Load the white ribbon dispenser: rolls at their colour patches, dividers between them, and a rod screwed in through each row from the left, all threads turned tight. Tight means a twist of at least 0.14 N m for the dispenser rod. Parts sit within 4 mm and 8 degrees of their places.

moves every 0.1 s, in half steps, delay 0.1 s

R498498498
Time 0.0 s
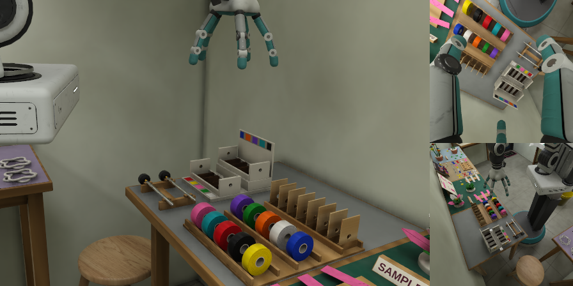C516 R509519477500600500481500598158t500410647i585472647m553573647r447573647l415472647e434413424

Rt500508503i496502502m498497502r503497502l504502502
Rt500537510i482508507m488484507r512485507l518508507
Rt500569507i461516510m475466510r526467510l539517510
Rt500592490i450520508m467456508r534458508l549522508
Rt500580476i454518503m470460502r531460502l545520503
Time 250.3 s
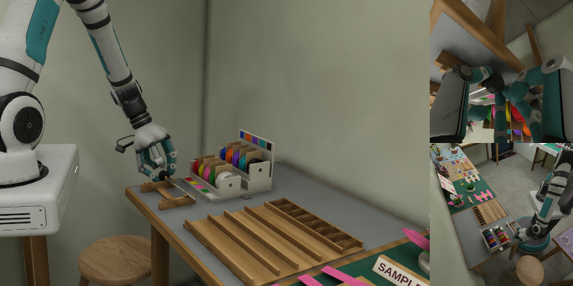C516 R470605530548587489580462547019t500463649i526492609m506505644r494506645l474491608e418471477

Rt500523491m492492493
Rt500523490m492491492r510491492
hold
Rt500522490
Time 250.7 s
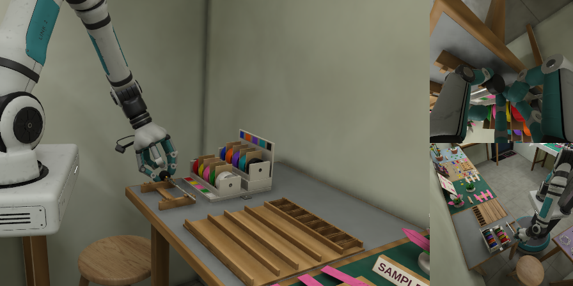C516 R470605530548587489580462547019t500466649i526492609m505507645r493508646l474491608e418471477

Rr509489492
hold
hold
R500488498
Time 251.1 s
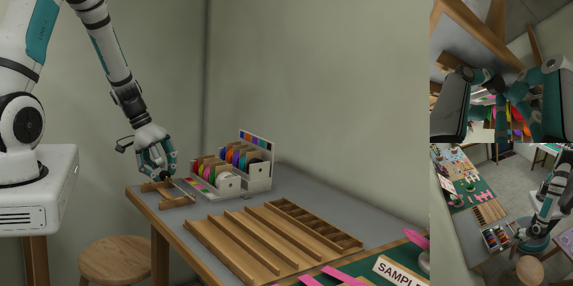C516 R470605530548587488580462547019t500467648i526492609m505508645r493508646l474491608e418471477

R498476500
R496462502
R492456508
R487460528500500498500
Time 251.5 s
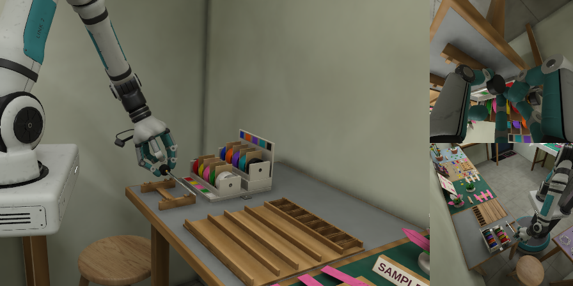C516 R470601531548587489580462547020t500467648i526492609m505508645r494509646l474491608e416469474

R483470552500500496500
R480480574502500494500
R478488586502500492500
R476492589502500490500
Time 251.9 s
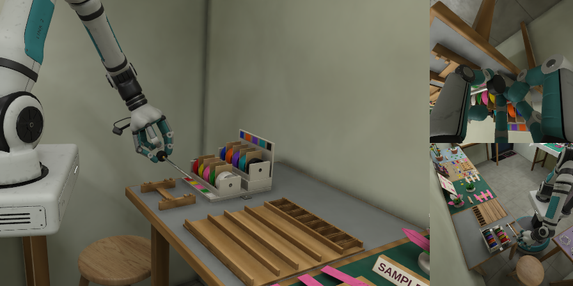C516 R466594544551585490578459547020t500467648i526492609m505508645r494509646l474491608e414470477

R476492589504502490500
R476490589504500492500
R478490590504500492500
R478490590504500492500
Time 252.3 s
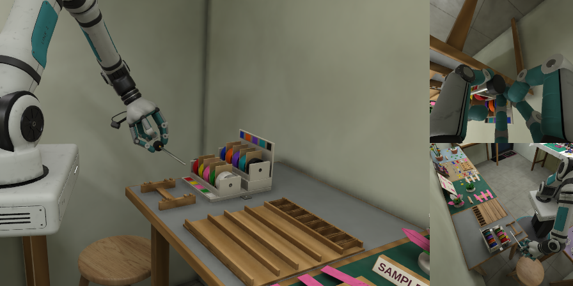C516 R460592564556582491576453545020t500467648i526492609m505508645r494509646l474491608e412477488

R482492588504500492500
R498494580504500492500
R516498570502500494500
R539500555
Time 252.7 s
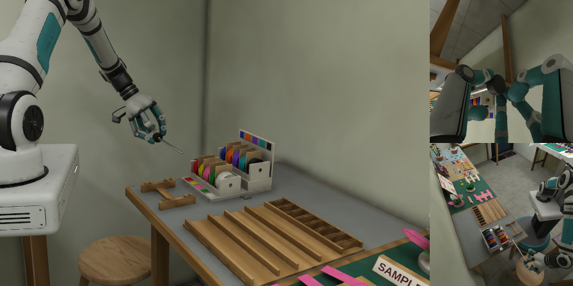C516 R458591582561579492573448544020t500467648i526492609m505508645r494509646l474491608e410486500

R553502539
R561504527
R561506525
R561506525
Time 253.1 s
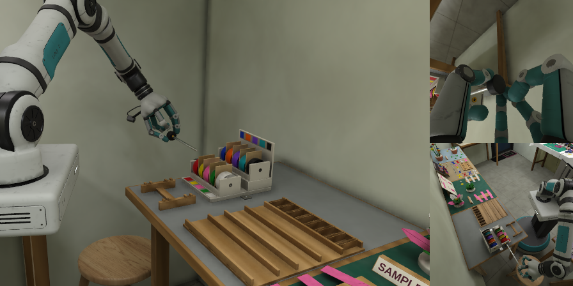C516 R470592591561579492573448544020t500468648i526492609m505508645r494509646l474491608e415494507

R561506523
R561504523502500498500
R558504521
R542502517
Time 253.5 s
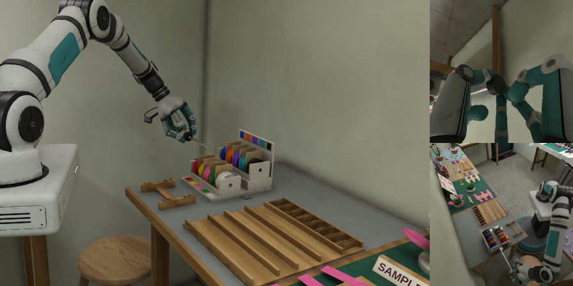C516 R483594597561579492573447543020t500468648i526492609m505508645r494509646l474491608e421502511

R526500509
R512498502
hold
R498498498
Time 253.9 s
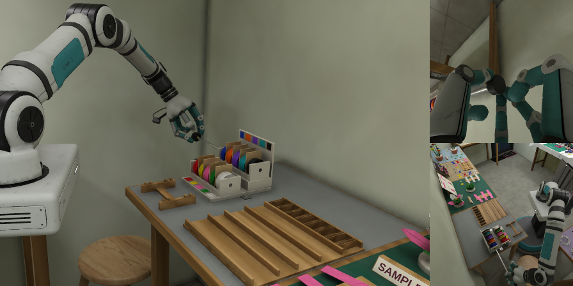C516 R489594600561579493573447543020t500468648i526492609m505508645r494509646l474491608e424506513

hold
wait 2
R502498492
R506498488
R508498482
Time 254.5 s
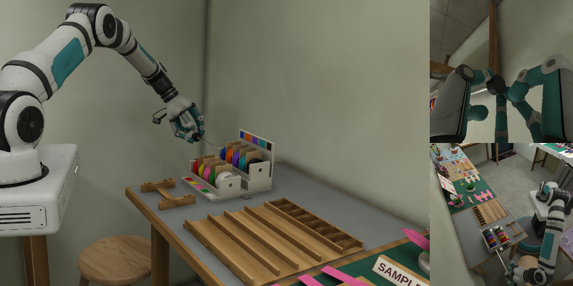C516 R489595599561579493573447543020t500468648i526492609m505508645r494509646l474491608e424506513

R508496480
R508496480
R510496478
R513498470
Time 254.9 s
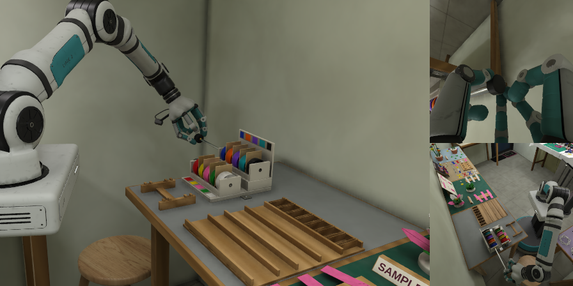C516 R491595596561579493573447543020t500468648i526492609m505508645r494509646l474491608e425503511

R519496464
R521496458
R523496455
R523498453
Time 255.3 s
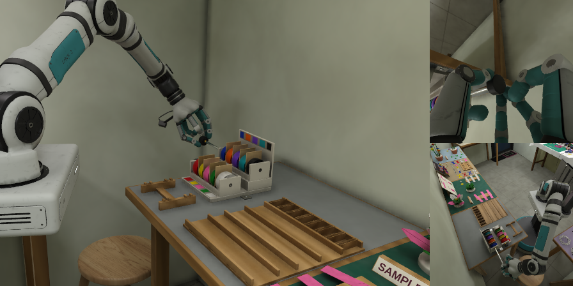C516 R496595588561579493573447543020t500468648i526492609m505508645r494509646l474491608e427499507

R525498453
R525496453
R525496453
R523496453
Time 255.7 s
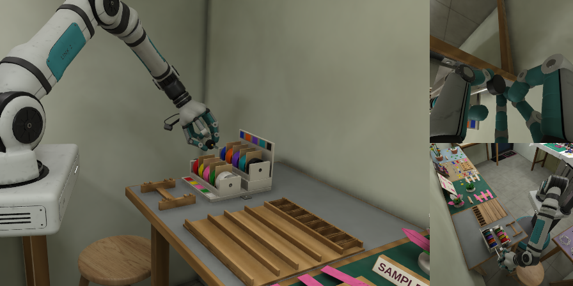C516 R501595579561579493573447543020t500468648i526492609m505508645r494509646l474491608e429493502

R523498453
R523498455
R523498457498500500500
R519496464
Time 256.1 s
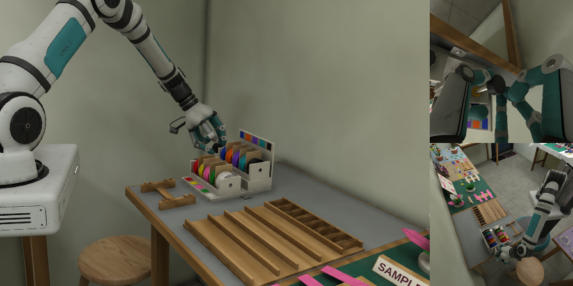C516 R507595569561579493573447543020t500468648i526492609m505508645r494509646l474491608e431489497

R513496470
R509496476
R508498482
R506498484
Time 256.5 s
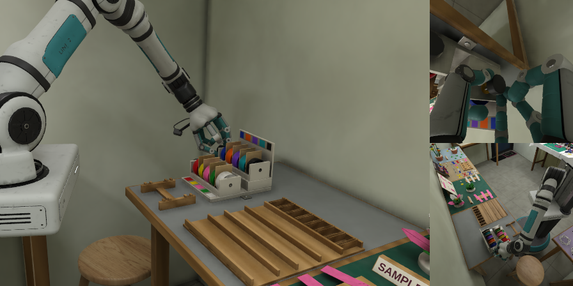C516 R510595563561579492573447544020t500468648i526492609m505508645r494509646l474491608e432487494

R504498486
R502496490
hold
R500498496
hold
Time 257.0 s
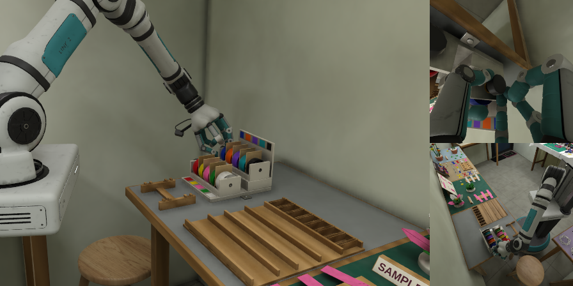C516 R512595561561579492573447544020t500468648i526492609m506509645r494509646l474491608e433486493

Rt500489500m502502500r501500500
Rt500489499m503504500r500499500
Rt500491498m503505500r500499500
Rt500490499m500502500r500499500
Rt500497500m499500500r500498499
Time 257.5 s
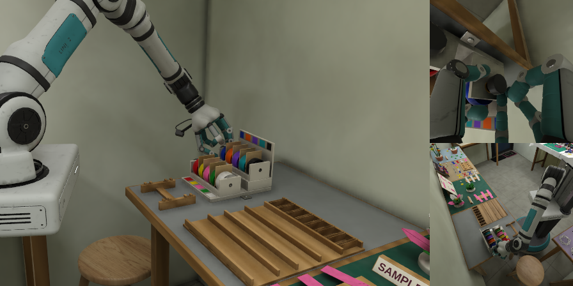C516 R512595561561579492573447544029t500459647i526492609m509511645r494510647l474491608e433486493

Rt500500501m498498500r500497498
Rt500503501
Rr501496497
Rr501495497
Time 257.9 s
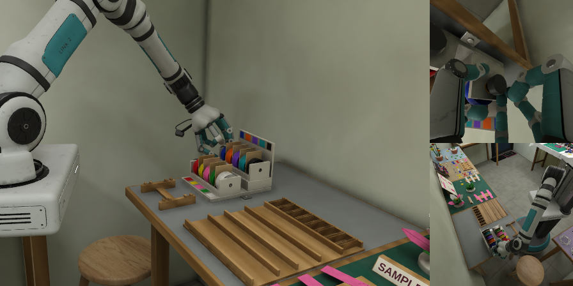C516 R512595561561579492573447544030t500457647i526492609m508511646r493510647l474491608e433486493

Rr502495497
Rr503494497
hold
Rr504493498
R496496498500502498500r504494498
R494494500494506496500
R494492504486510492500
R492490506484512492500r503495496
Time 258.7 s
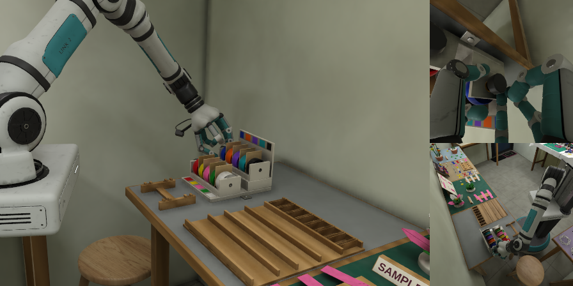C516 R512594561562577490573447543029t500457647i526492609m508511646r494509647l474491608e433487494

R494486508484510492500r501498498
R508474504490506494500r500501499
R520468502t500501500m499499500r499503501
R514482496m499499501r499504501
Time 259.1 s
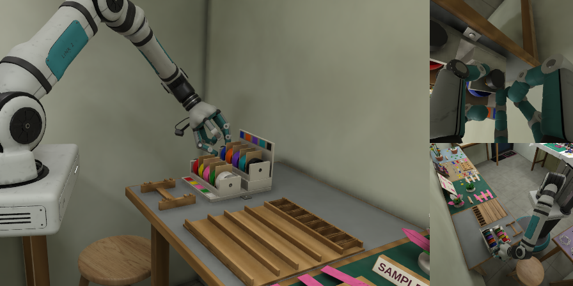C516 R512591562566572478573447544027t500457647i526492609m508511646r495506645l474491608e433491499

R502504496t500506498r499503501
R500518498t500512497m499499500
R504522500t500514496
R512522504t500514496
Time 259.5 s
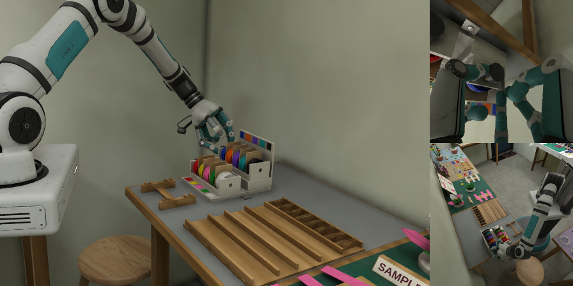C516 R513591562565572477573448544029t500457647i526492609m508510647r493509646l474491608e433492499

R514518506t500515496
R500518498
R484516488t500514496
R480500486t500509498
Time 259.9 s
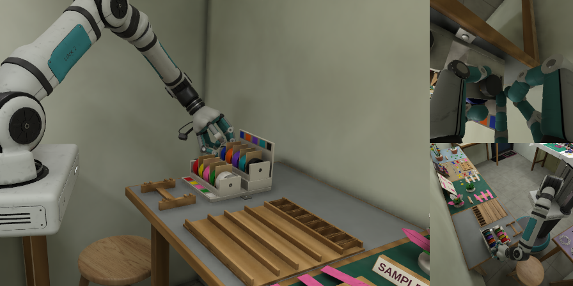C516 R513596562565572477573448544025t500464646i526492609m508510647r493510647l474491608e434494500

R484484490t500497501
R484476490t500486503r500494498
R480476488t500479504m497497498r500490496
R476482485t500486502m495494496r501487495
